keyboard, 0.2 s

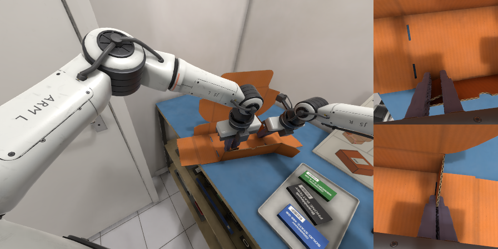R 353 463 448, -6 89 45, 99 0 15, 2. L 176 438 345, 8 98 16, 97 -11 19, 18. Base. Camera 1332, 0 66 75, 100 0 0

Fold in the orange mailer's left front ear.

R> x2 L> a4 r20 w1 i1
